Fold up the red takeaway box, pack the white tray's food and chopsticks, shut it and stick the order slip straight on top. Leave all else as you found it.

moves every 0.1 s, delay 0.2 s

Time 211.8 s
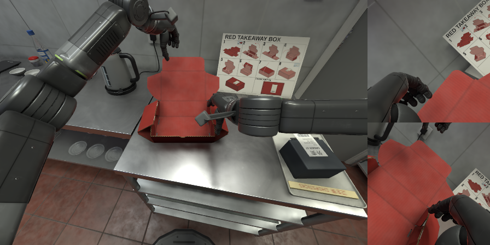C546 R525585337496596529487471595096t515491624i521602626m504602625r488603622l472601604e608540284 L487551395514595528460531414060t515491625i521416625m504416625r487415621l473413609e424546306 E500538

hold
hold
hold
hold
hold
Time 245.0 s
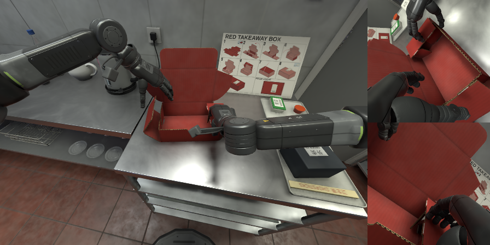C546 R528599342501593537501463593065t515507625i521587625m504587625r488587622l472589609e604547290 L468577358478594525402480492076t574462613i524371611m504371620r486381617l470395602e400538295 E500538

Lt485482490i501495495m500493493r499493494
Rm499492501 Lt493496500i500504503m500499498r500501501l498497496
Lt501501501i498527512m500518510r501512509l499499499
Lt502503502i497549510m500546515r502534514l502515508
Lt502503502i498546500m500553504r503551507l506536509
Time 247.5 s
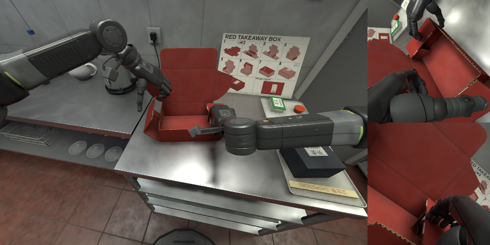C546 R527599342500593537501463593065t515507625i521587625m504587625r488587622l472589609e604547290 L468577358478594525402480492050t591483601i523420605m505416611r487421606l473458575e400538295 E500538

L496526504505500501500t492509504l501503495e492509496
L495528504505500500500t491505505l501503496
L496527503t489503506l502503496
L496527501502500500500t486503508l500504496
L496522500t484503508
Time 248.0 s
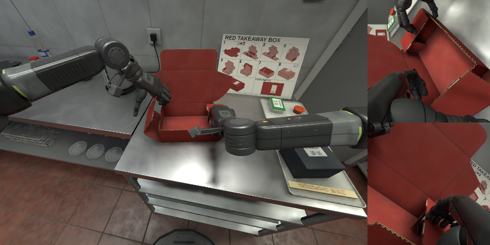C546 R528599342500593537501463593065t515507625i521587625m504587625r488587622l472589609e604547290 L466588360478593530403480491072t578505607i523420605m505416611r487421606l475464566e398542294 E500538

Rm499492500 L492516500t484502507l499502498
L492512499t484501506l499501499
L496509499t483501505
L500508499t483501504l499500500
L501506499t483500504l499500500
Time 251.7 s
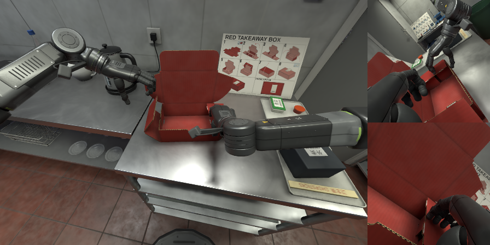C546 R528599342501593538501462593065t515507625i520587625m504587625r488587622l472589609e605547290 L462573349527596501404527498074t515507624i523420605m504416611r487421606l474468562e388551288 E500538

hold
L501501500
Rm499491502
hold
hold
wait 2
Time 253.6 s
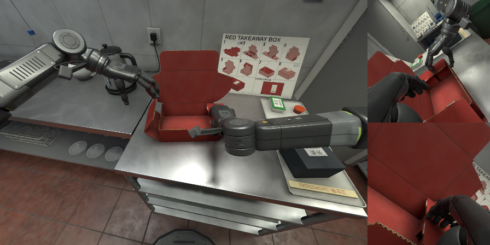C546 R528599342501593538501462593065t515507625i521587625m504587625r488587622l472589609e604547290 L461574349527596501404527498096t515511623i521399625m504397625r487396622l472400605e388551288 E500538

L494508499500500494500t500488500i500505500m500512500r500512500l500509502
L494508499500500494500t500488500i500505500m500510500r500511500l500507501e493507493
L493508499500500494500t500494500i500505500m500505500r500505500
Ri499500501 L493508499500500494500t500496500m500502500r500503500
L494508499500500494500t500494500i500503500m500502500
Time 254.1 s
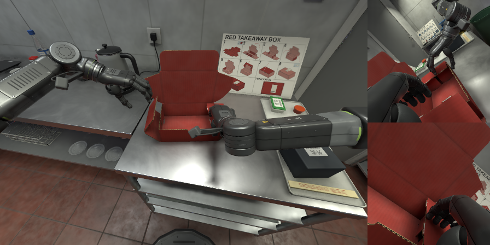C546 R528599342501593538501462593065t515507625i521587625m504587625r488587622l472589609e604547290 L458577349537593501407537498061t515492624i521414625m504416625r487416622l472415609e385556285 E500538

L494508499500500494500t500498500i500501500m500501500
Rm500491501 L494508499500500494500t500495500i500503500m500502500
L495509500500500494500t500502500i500500499m499500500
Ri500500499 L498510500500500494500i500499500
L501510500500500493500m500499500
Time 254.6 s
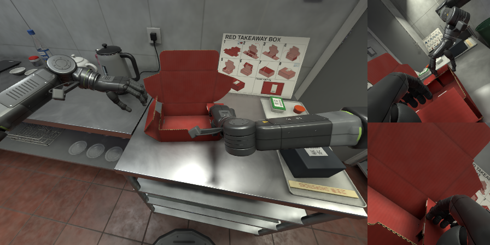C546 R528599342501593538501462593065t515507625i520587626m504587625r488587622l472589609e605547290 L455581348547588501412547498052t515486624i521419625m504418625r487417622l472415609e382560281 E500538

L502510500500500492500
Ri501500500 L502511500500500493500
L502511500501500493500
Rm500490501 L503510500501500492500
L504512500500500492500e504519498
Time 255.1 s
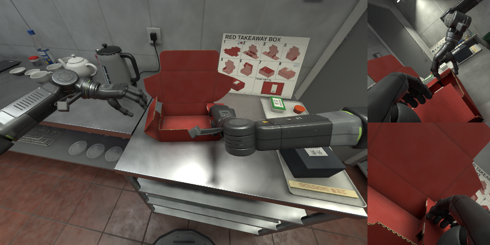C546 R528599342501593538501462593065t515507625i521587625m504587625r488587622l472589609e605547290 L455586348556583501417556498056t515489624i521417625m504418625r487417622l472415609e382566279 E500538

L510516501500500492500e508527499
L516521501500500493500e512531501
L517519501e512528501
Rm500490500 L515513501500500498500
L514510500500500499500i500501500
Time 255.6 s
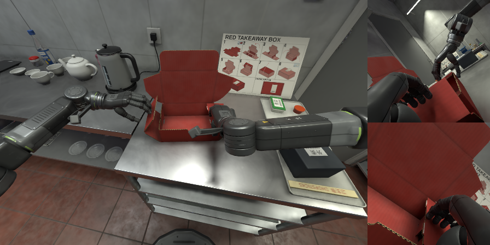C546 R528599342501593538501462593065t515507625i521587625m504587625r488587622l472589609e605547290 L460594348567574502426567498056t515489624i521417625m504418625r487417622l472415609e384577279 E500538

L515509500
L516507500500500502500
L516505500500500505500
Ri499500500 L516502500500500508500
L515499500500500511500
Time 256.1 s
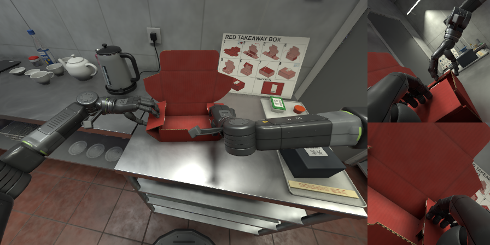C546 R528599342501593538501462593065t515507625i521587625m504587625r488587622l472589609e604547290 L466599348568573502427568498056t515489624i521418625m504417625r487417622l472415609e388583280 E500538

L515496500500500513500
L516494500499500514500m500501500
L517494501499500513500
L518494501500500511500e506482512
Rm499491501 L518496500500500509500t500499500
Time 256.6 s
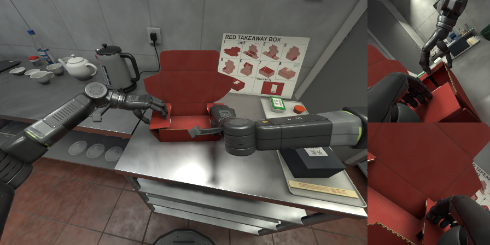C546 R528599342501593538501462593065t515507625i521587625m504587625r488587622l472589609e604547290 L473599348551586501414551498056t515489624i521418625m504418625r487417622l472415609e390578284 E500538

L517496500500500508500
L511498500
Lt500497500
hold
L501499500t499497500
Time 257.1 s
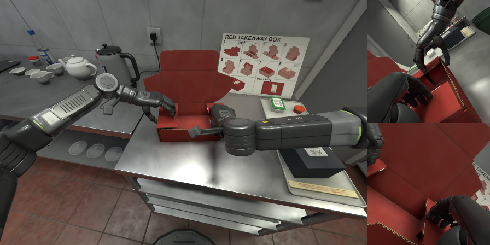C546 R528599342501593538501462593065t515507625i520587625m504587625r488587622l472589609e604547290 L479598349540592501408540498057t515490624i521418625m504418625r487417622l472415609e393571290 E500538

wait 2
Lt500497500
hold
L502499500t500496500
hold
Rm500491502
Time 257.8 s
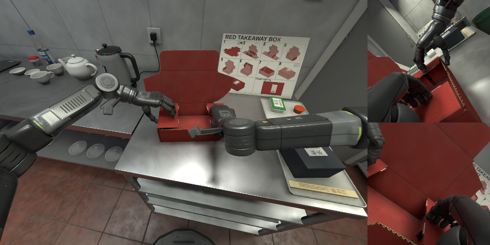C546 R528599342501593538501462593065t515507625i520587625m504587625r488587622l472589609e604547290 L479597349540592501408540498056t515490624i521418625m504418625r487417622l472415609e394571290 E500538

hold
hold
Rm500491501 L501507500500500502500t500499500i500505500m500505500r500505500l500505500
L502515500500500504500t501500500
L502520500500500508500i500505500m500505500r500505500l500505500
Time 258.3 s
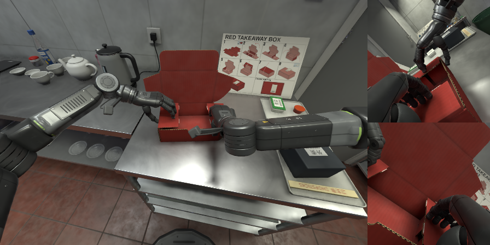C546 R528599342501593538501462593065t515507625i520587625m504587626r488587622l472589609e604547290 L480597349540592501408540498055t515488624i521418625m504418625r487417622l472415609e394571290 E500538

L502519501500500511500i500505500m500499500r500505500l500505500
L501517501500500513500t500499500i500501500m499500500r500506500l500506500
Rm500491500 L500517500499500512500t500492500i500503500m500502500
L499517500499500510500
Rm499491500 L498516500500500507500t500492499i500504499m500504499l500502500
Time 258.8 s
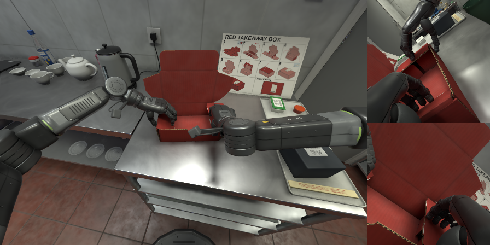C546 R528599342501593538501462593065t515507625i520587625m504587626r488587622l472589609e604547290 L479607349525597501403525498050t516488624i521424625m504422625r487426622l472425609e396571292 E500538

L498512500500500505500t500494499i500505499m500504499r500501500l500504500e501497501
L497509499500500503500t500494499i500505499m500504500
L498504500t500494499i500505500m500504500r500501500l500503500
L498502500t500493499i500505500m500503500r500501500l500502500
L498501500t500493499i500506500m500504500r500501500l500503500
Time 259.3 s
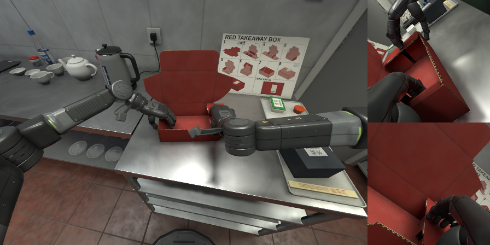C546 R527599342501593538501462593065t515507625i520587625m504587625r488587622l472589609e604547290 L478613349515599500401515498033t516477624i521429625m504428625r487428622l472430609e397569293 E500538

L498500500t500492499i500507499m500504500r500502500l500503500
L498500500t500492498i500508498m500505499l500503500
Lt500491498i499509498m500505499r500502500l501504500
L498500500t501490498i499510498m500505499r500502500
Rm499491501 Lt501490498m500505499
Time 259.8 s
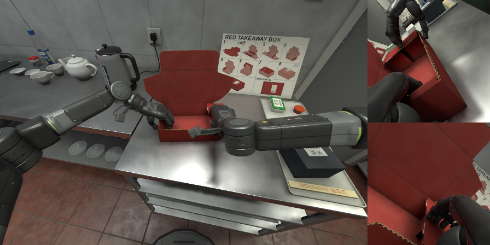C546 R527599342501593538501462593065t515507625i520587625m504587625r488587622l472589609e604547290 L476614349515599500401515498023t516471623i521433625m504433625r487430622l472434609e397570292 E500538

L498499500t501488497i500511497m500505498r500502500
Lt501488497i500512497m500506499r500502499
L499499500t501487496i500513496m501507498r500502499l500502500
L499499500t501486496i499513496r500502500
L499499500t501485495i499514496m500507498
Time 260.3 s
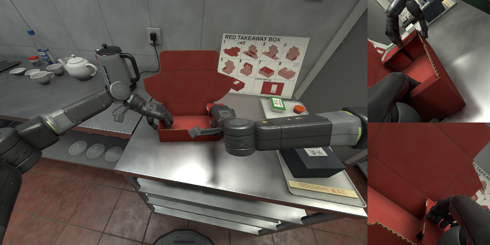C546 R527599342500593538501462593065t515507625i520587625m504587625r488587622l472589609e604547290 L476614349515599500401515498017t516468623i521436625m504436625r488434621l473436609e396570292 E500538

L499499500t501484495m500507498l500503499
Lt502484494i500515495m500508497r500502500
Lt502483494i500515495m500508497r500502499
Lt502482493i499516494m500508497r500503499
Ri501499500 Lt502481493
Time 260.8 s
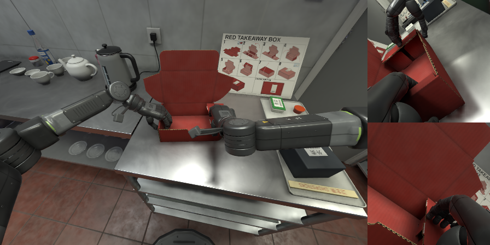C546 R527599342501593538501462593065t515507625i520587625m504587625r488587622l472589609e604547290 L475614349515599500401515498011t516465622i521439625m504439625r488436621l472438609e396570292 E500538

Lt502480492i499516494m501508497
Lt502479492i499516494
Lt503478491i499517493m501509497r500501500
Lt503476491i498518493l500502500
Rm500491502 Lt503475489i499519492m500510496r500501500
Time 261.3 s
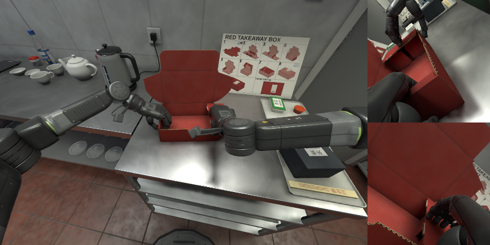C546 R528599342501593538501462593065t515507625i521587625m504587625r488587622l472589609e604547290 L475614349515599500401515498008t516464622i521441625m504440625r488438620l472439609e396570292 E500538

hold
Lt503474488i499519492r500502500l501503500
Rm501491501
L502499500500500500500
L502499500499500500500
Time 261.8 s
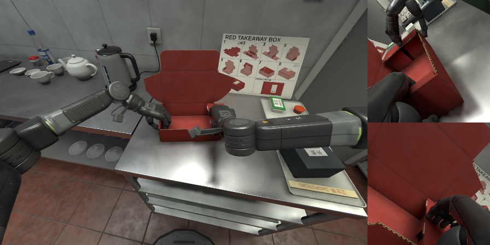C546 R528599342501593538501462593065t515507625i521587625m504587626r488587622l472589609e605547290 L475614349515599500401515498003t515462622i519444625m504443625r488440620l472440609e396570292 E500538

R502512498 L502498501497500500500r500502500l500503499
L502498502494500500500
L502498502493500499500
L502499502493500499500
Rm499491500 L502499502493499499500
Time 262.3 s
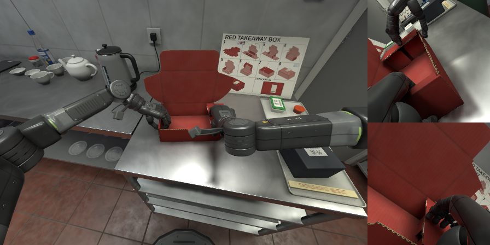C546 R528599342501593538501462593065t515507625i521586625m505587626r488587622l472589609e604547290 L475614349515599496401514498003t515462622i517444624m504443624r487442620l472442609e397570293 E500538

L502499502493499500500
L502498502493499500500
L502499502493499500500
L502501502i503518492r500502500l499501500
Ri499500500 L502502501497499499500
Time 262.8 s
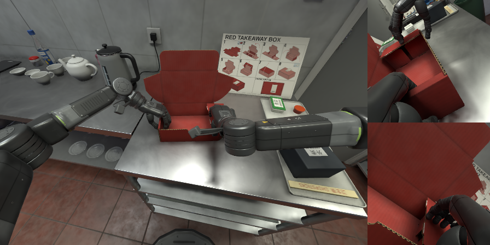C546 R528599342501593538501462593065t515507625i521586625m504587625r488587622l472589609e604547290 L475614349515598484401514496004t515463622i517445624m504444624r488442620l472442609e401570295 E500538

L502504501
hold
L502504501498499500500t504473487m500506497r500502499l499502500
Rm500490500
hold
Ri501500500m500489500
Lm501505498l499503500
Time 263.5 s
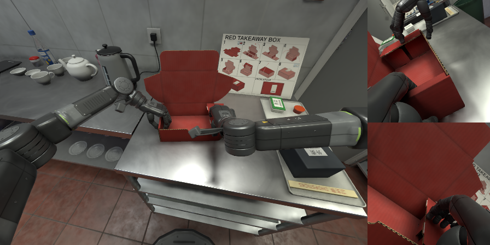C546 R528599342501593538501462593066t515507625i521587625m504588625r488587622l472589609e604548290 L475614349515597482401514496003t515463623i517445624m504444624r487444620l471443609e403570297 E500538

L501506501
L502508501
L502510501
Rm500488500 L501511501
L501512501
L501512501497499500500t504471486i503515493m500506497r501502500l502501499
hold
Ri499499501m499487500
hold
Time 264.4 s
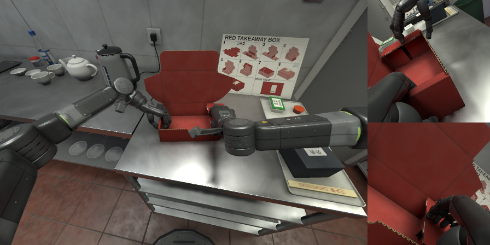C546 R528599343501593538501462593066t515507625i521587625m504588625r488587622l472589609e604548291 L475614350515597482401515497003t515463622i518445624m504445624r487444620l471443610e403571297 E500538

R502509499t500504500i500495500m500491500r500496500l500496500
R502504498i500498500m500494500
R502499497i500497500m500495500
R502494497i500496500e502491498
R503484497m500495500e503486496
R504471498t500499500i500501500m500500499e506481493
